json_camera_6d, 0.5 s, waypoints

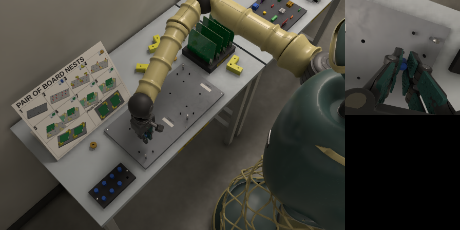R -111 83 1398, -1 50 87, -69 63 -37, 11. Base. Camera 1317, 0 -50 -86
{"arm": {"position": [-0.111, 0.083, 1.398], "rotation": [0.726, 0.599, -0.339, -0.688, 0.626, -0.367], "gripper": 0.011}, "base": [0.000, 0.000, 0.000]}

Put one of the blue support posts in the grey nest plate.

{"arm": {"position": [-0.110, 0.105, 1.434], "rotation": [0.728, 0.597, -0.339, -0.686, 0.627, -0.369], "gripper": 0.007}, "base": [0.000, 0.000, 0.000]}
